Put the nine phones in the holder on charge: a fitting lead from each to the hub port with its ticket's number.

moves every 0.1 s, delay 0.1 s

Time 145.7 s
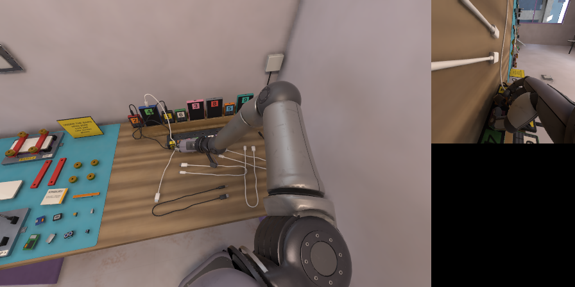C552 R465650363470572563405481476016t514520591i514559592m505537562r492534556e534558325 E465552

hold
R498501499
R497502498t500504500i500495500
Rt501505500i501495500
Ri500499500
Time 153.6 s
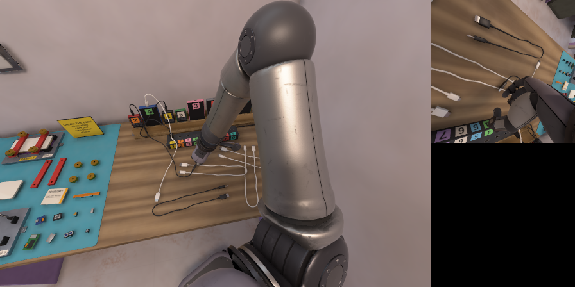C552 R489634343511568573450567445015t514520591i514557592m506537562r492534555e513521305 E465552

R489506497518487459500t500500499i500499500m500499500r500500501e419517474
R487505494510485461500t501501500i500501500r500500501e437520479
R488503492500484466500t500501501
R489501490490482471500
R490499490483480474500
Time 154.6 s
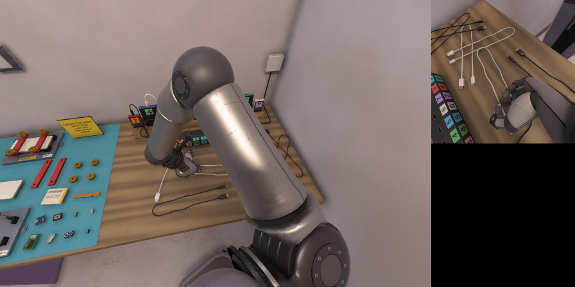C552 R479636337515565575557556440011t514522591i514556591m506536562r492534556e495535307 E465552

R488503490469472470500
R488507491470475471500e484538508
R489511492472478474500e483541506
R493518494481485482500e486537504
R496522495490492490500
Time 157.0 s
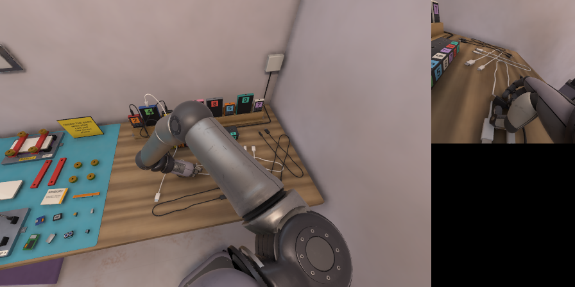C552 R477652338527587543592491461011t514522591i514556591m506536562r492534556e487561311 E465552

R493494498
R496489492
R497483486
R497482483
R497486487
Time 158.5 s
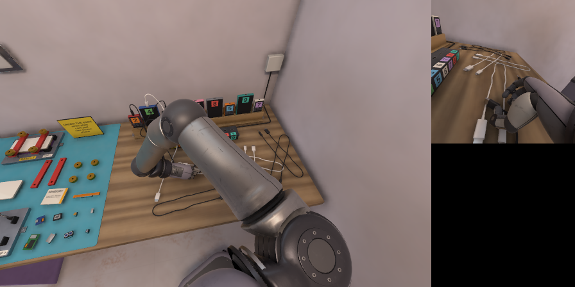C552 R477650336527580554593494463012t514522591i514556591m506536562r492534556e484558309 E465552

R502512502
R501508500
R500504499
R500502499
hold
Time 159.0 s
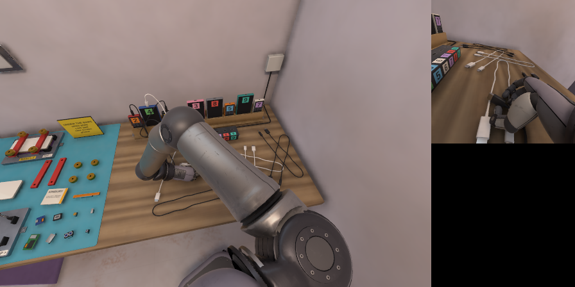C552 R478654337526579556593495463011t514522591i514556591m506536562r492534556e483561309 E465552

hold
Rt500504500i500496500
Rt500505500i500495500
hold
Ri501495500
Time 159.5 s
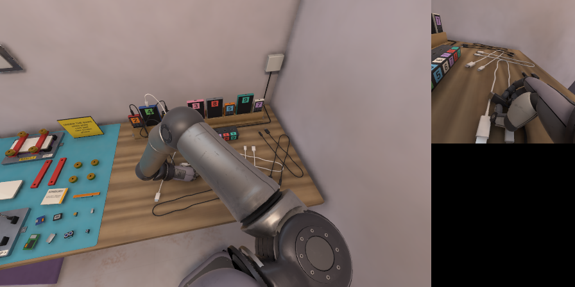C552 R478654337526579555593495463005t515526591i515552591m506536562r492534556e483561309 E465552

Ri501495500
Rt500502500i501495500
Ri500495500
Rt500498500i500497500
Rt500506497i501494497m500500499r500500499
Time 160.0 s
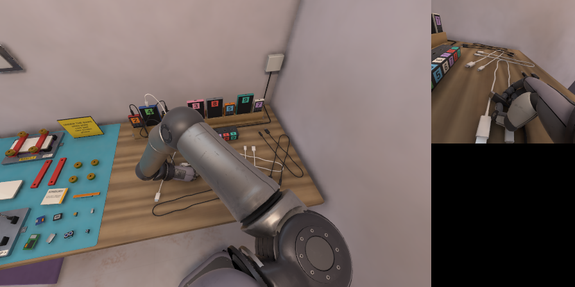C552 R478654337526579555593495463001t515528591i515546592m506536562r492534556e483561309 E465552

Rt501513493i503489492m500500497r500500497
R500499499i502489493
R500495499t501512494m500500497
R500490499501500500500t501510495i502491495m500500497r500500498
R500483499t501508496i501493496r500500498
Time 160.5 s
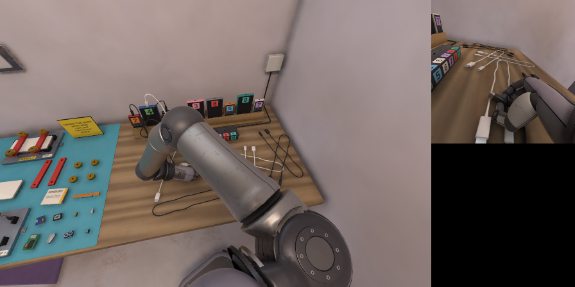C552 R478653337526579555593495463000t514529590i517545591m506536559r492534553e483561309 E465552

R500479499t501508497m500500497r500500498e506484502
R500484499r500500498
R500491500m500500497r500500498
hold
Rt502508496m500501498r500501498
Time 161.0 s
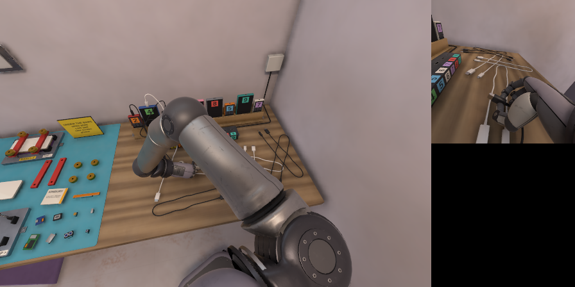C552 R478647337526579556593495463000t514529590i517545591m506536554r492534550e485556309 E465552

hold
hold
hold
Rm500501500r499501499
R499499497500502500500
R495495493502508503500
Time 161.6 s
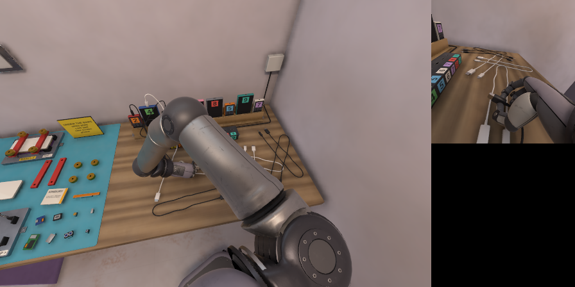C552 R478647337527579556593495463000t514529590i517545591m506538553r491536547e485556309 E465552

R490492488504517507500
R485489483505530512500
R481488479505539516500
R478488477504545518500
R476489475503547519500t502510495i500492496
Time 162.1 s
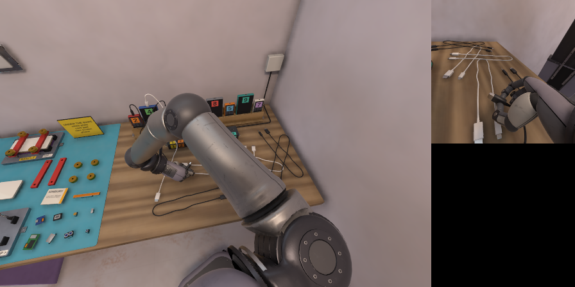C552 R472644331534580549572511432000t514529590i517545591m506538553r491536547e486555310 E465552

R474490475501549519500t503512494i501491494
R472492475499549519500t503513493i501489493
R471495476496549518500t503515492i502488492
R469498476493549516500t503516491i503486491
R467501476491550514500t503517490i503486490
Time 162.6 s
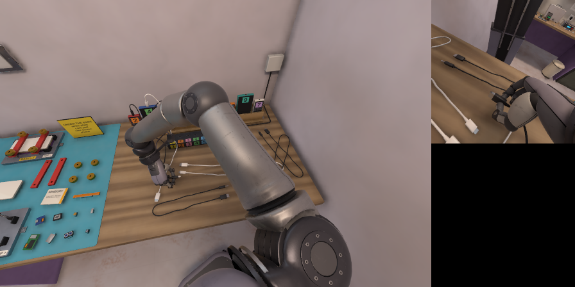C552 R459641318536592517494520402000t515530590i516545591m506538553r491536547e497552316 E465552

R465504476490550511500
R464507476489550509500
R463510477488550506500
R462513477488551503500
R462516478488550500500
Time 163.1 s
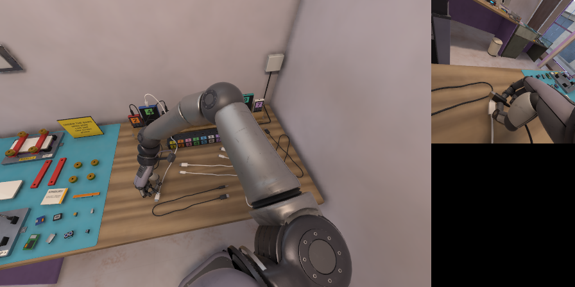C552 R444643308524595481431503427000t515530590i516545591m506538553r491536547e503555320 E465552

R464517479489548498500
R468518481491543497500
R475518484494533497500
R481516488496522497500t502512493i502489493
R489511492t501504498i501496498
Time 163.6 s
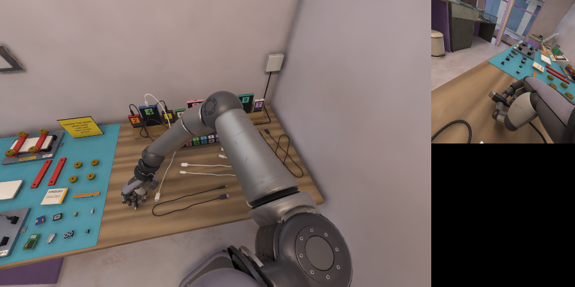C552 R429651299506590457401500486000t515530590i516545591m506538553r491536547e502562321 E465552

Rt500499500i500501500
Rt500498500i499502500
Rt500497500i499503500
Rt500496500i499505500
Rt500492500i499510500m500499504r500499504
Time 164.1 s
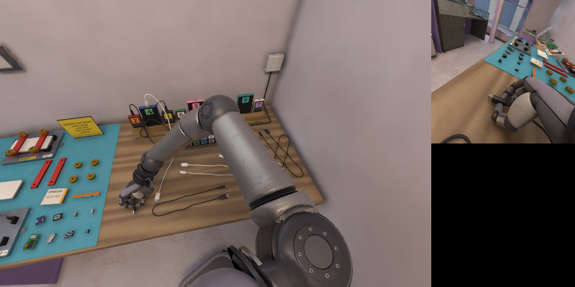C552 R427653298505590456401500489004t514527590i515548592m506538553r491536547e501563320 E465552

Rt500495500i499508500m500498506
Rt500498500m500499506r500499504
Rm500500505r501499504
R500498499r501499504
R500493499
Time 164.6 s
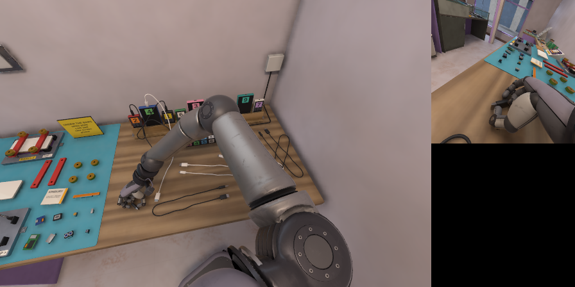C552 R427653298505590456401500489012t514522590i514557592m506537561r492534553e501563320 E465552

R500488500500501501500m499500501
R499485506498501503500r500500501
R498485512496500505500m500500501
R497486516494500506500
R498487516494500505500
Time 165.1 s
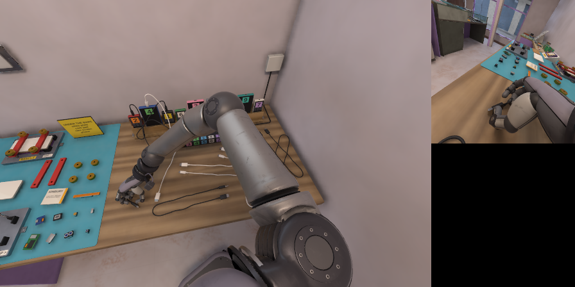C552 R427647302500588452401495490012t514522590i514557592m505537562r492534555e505563322 E465552

R498491511496500504500
hold
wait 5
R500500498
hold
hold
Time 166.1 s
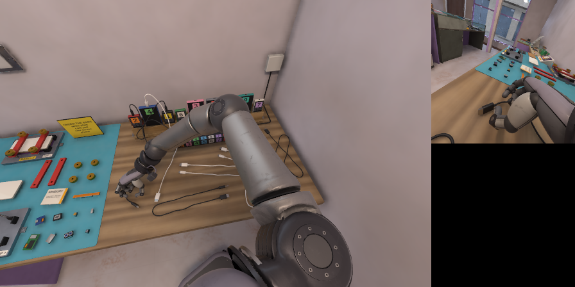C552 R426645305497586449401491490012t514522590i514557592m505537562r492534555e507564322 E465552

R500499498
hold
hold
R498501496500494500500
R497503494500487500500
R496505491500483500500
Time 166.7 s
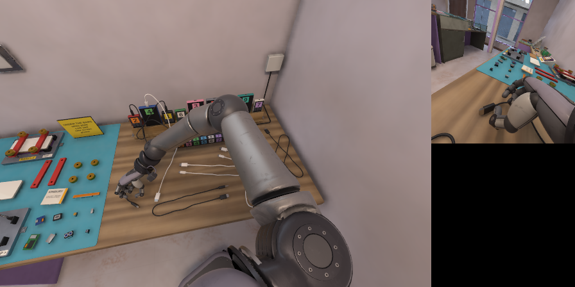C552 R426645303501586449402491484012t514522590i514557592m505537562r492534555e505565322 E465552

R496507491500483500500
R497510494500488500500
R499514496
R499511495
R497507493
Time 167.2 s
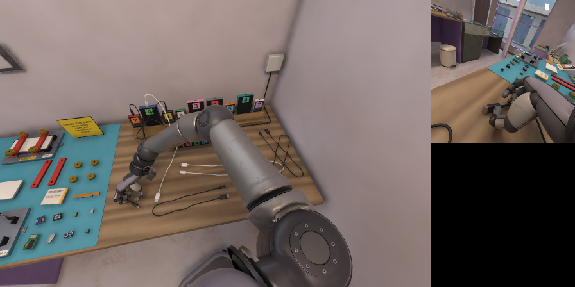C552 R425650301509586450406491468012t514522590i514557592m505537562r492534555e499571319 E465552

R495502491501500500500
R495500490
R496499490
R496498491
R496493495
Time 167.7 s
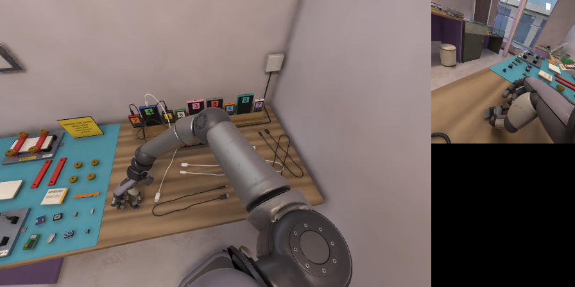C552 R423651298509586450406491468012t514522590i514557592m505537562r492534555e498571319 E465552

R496487501
R499484513
R502484522
R503490520
hold
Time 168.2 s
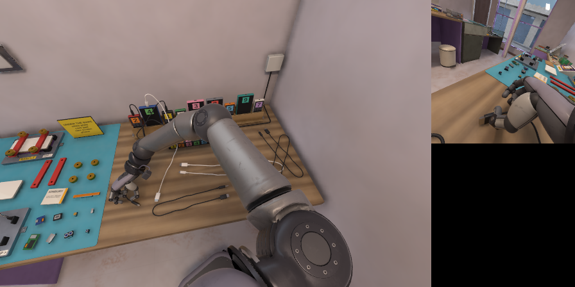C552 R423645303509586450406491468012t514522590i514557592m505537562r492534555e498568319 E465552

R500498502
hold
hold
R501499499
R503499499 B501502500
R505500500 B502504500
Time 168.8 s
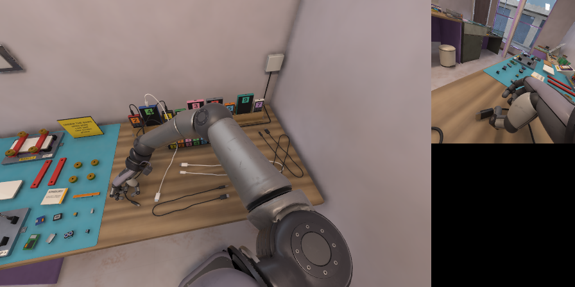C552 R423645304509586450406491468012t514522590i514557592m505537562r492534555e498568319 E465552

R506500500 B503506500
R509500501 B504508500
R512499501 B505509501
R514500502 B505511501
R515500502 B505512500
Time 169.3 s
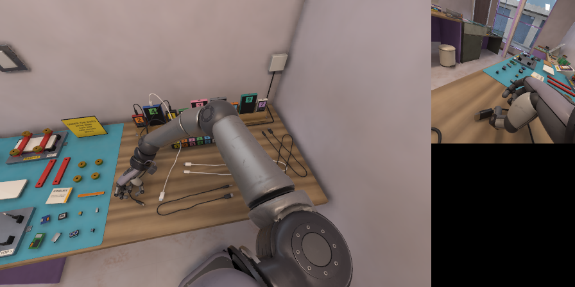C552 R428645305509586450406491468012t514522590i514557592m505537562r492534555e502566321 E465552

R517499502 B506513500
R518499501 B507513501
R519499502 B507514501
R519500503 B507514500
R519499502 B507514500
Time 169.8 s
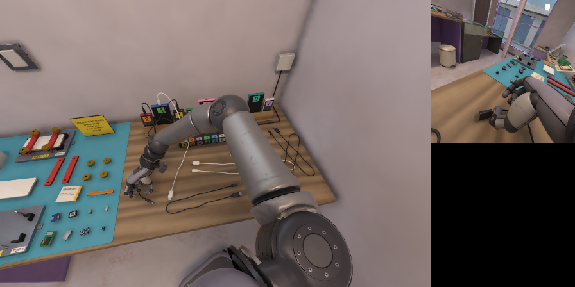C552 R436645306509586450406491468012t514522590i514557592m505537562r492534555e509564323 E465552

R518499502 B506513501
R517499502 B506512501
R516499502 B506511500
R514499502 B505510500
R512500502 B504509500
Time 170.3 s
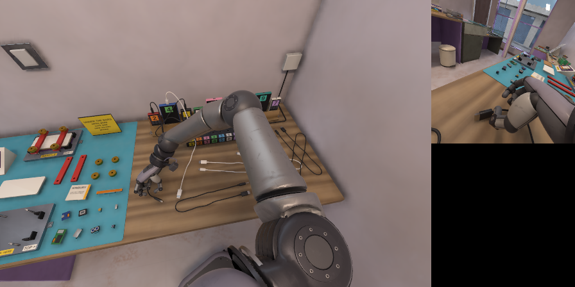C552 R443645307509586450406491468012t514522590i514557592m505537562r492534555e515563324 E465552

R510499500 B503507501
R508499500 B502505500
R505499500 B502503500
hold
hold
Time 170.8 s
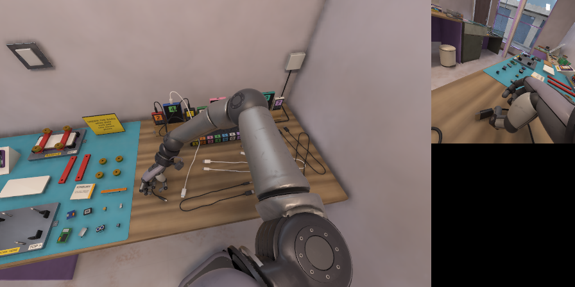C552 R447645308509586450406491468012t514522590i514557592m505537562r492534555e518562325 E465552

hold
hold
hold
hold
E491499
E472497
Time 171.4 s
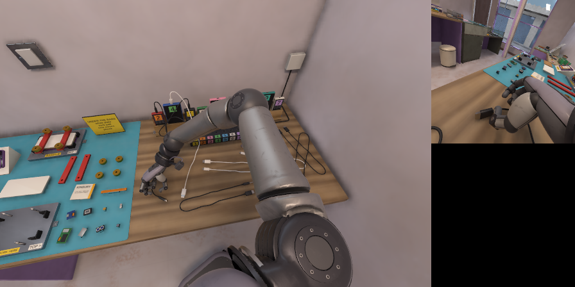C552 R446645308509586450406491468012t514522590i514557592m505537562r492534555e518562325 E465552

E453495
E450494
hold
hold
hold
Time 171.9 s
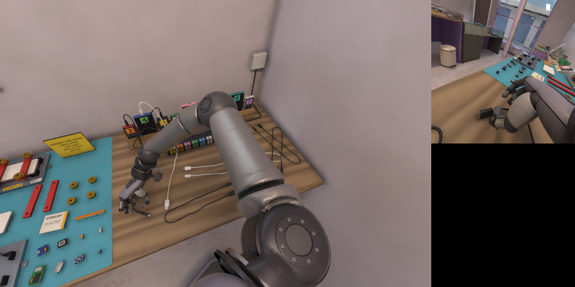C551 R432645296518586453414491450012t514522590i514557592m505537562r492534555e499563326 E453551

hold
hold
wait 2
R500495499501492499500
R499491498502481497500
R497492497502467495500
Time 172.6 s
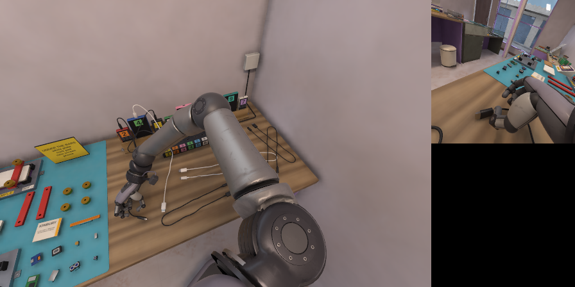C551 R431645295522586455417492444012t514522590i514557592m505537562r492534555e494562325 E452551

R494496496502458493500
R492498496500454494500
R491498497498455495500
R493502497496466497500
R495507498497478498500
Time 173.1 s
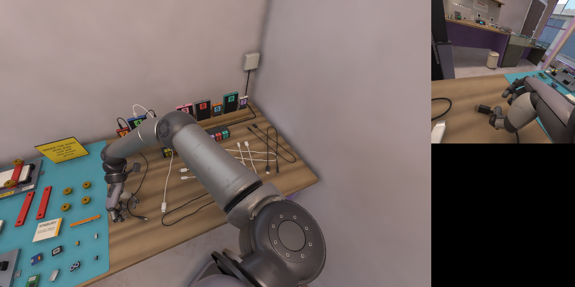C551 R430643295548584476460497409012t514522590i514557592m505537562r492534555e476569314 E452551

R497508498498489499500
hold
R500501499
hold
hold
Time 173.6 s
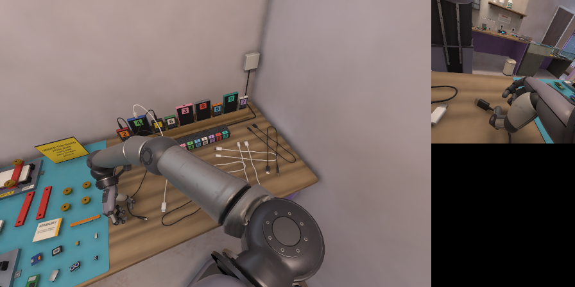C551 R428646295554583484479495402012t514522590i514557592m505537562r492534555e469578306 E452551

hold
R509506498
R517513496500500501500
R520517496
R516517496
R509515497
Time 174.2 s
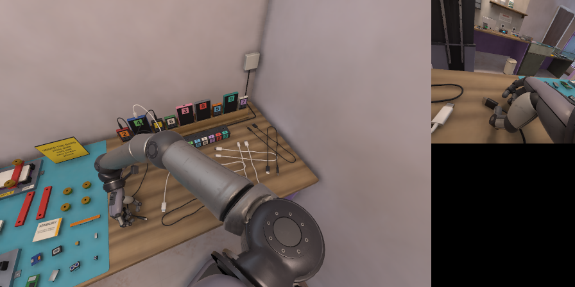C551 R434651294553583484479494402012t514522590i514557592m505537562r492534555e472576309 E452551

R504512498
R501508499
R500505499
hold
hold
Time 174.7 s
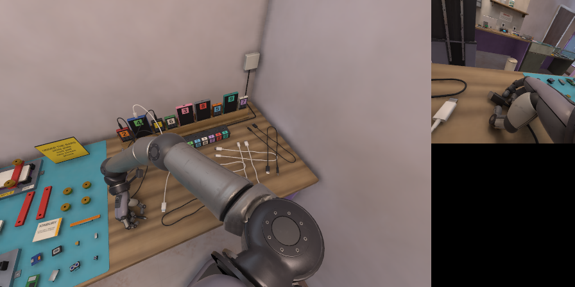C551 R435654294553583484479494402012t515522590i514557592m505537562r492534555e472579309 E452551

hold
Rt500505500i501495500
hold
Ri500495500
Ri500495500
